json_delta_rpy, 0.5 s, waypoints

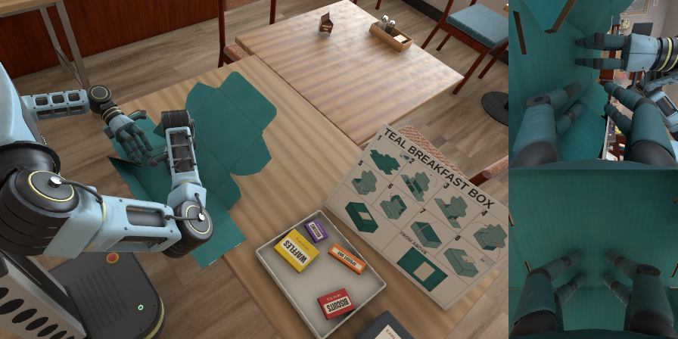R 405 -17 17, 0 0 -100, -1 100 0, 33, tips 19 -25 131, 19 24 131, -19 22 130, -19 -20 130. L 338 76 61, 11 -96 -26, 3 -26 97, 29, tips 18 23 131, 19 -23 131, -19 -23 131, -19 25 132. Base. Camera 122 -582 899, 44 41 -80, 78 -61 11

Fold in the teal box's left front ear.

{"right": {"position": {"x": -0.1, "y": -2.1, "z": -6.1}, "rotation": {"roll": -0.1, "pitch": -0.2, "yaw": 0.0}, "grip": 0.24, "thumb": {"thumb_x": 0.0, "thumb_y": 0.6, "thumb_z": 1.0}, "index": {"index_x": 0.0, "index_y": -5.0, "index_z": -0.7}, "middle": {"middle_x": 0.0, "middle_y": 1.4, "middle_z": 0.3}, "ring": {"ring_x": 0.0, "ring_y": -4.2, "ring_z": 1.1}}, "left": {"position": {"x": -6.3, "y": 41.9, "z": 6.4}, "rotation": {"roll": 1.5, "pitch": 0.0, "yaw": 1.9}, "thumb": {"thumb_x": -0.2, "thumb_y": 0.6, "thumb_z": 0.8}, "index": {"index_x": 0.0, "index_y": 0.0, "index_z": 0.2}, "middle": {"middle_x": 0.0, "middle_y": -0.1, "middle_z": 0.7}, "ring": {"ring_x": 0.0, "ring_y": -0.8, "ring_z": -0.7}}}
